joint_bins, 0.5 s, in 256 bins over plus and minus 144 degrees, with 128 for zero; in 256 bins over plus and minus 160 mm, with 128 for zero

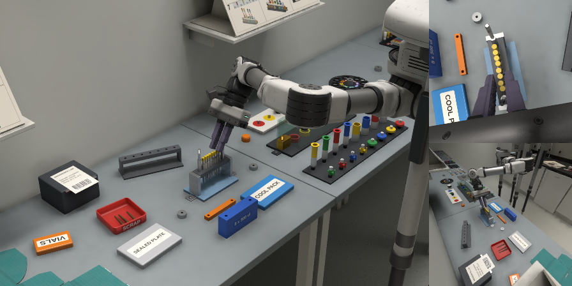R joints -84 102 96 117 -72 -97 -123, 632 303 121, 0 53 -85, 100 0 0, 14. Torso joints 670. Base. Camera -413 1424 1038, 59 -63 -51, -73 -68 0

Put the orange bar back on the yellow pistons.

121 129 122 128 122 128 135 88 128 128 128 128
